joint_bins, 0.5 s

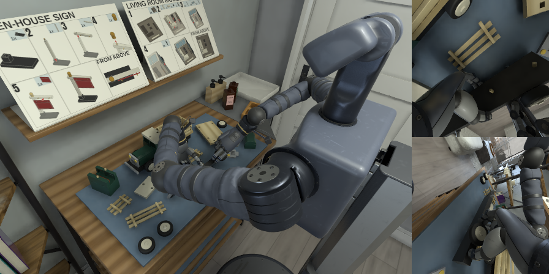R joints 64 58 -94 129 47 -36 -17, 412 -99 105, 45 2 -89, -3 100 0, 69, tips 15 4 124, 24 88 125, 6 89 125, -10 41 65, -21 39 59. L joints 60 6 -72 57 79 -103 50, 449 5 63, -90 -2 -43, -43 0 90, 65, tips 15 -5 124, 24 -85 125, 6 -86 125, -10 -43 56, -22 -42 51. Torso joints 797. Base. Camera -21 541 820, 49 -60 -63, -75 -66 5

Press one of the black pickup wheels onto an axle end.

133 133 132 139 132 120 132 181 128 127 128 128 129 128 128 129 128 128 127 128 128 129 129 128 128 128 128 128 128 128 135 128 128 128 128 128 128 128 128 128 128 128 128 128 128 128 128 128 128 128
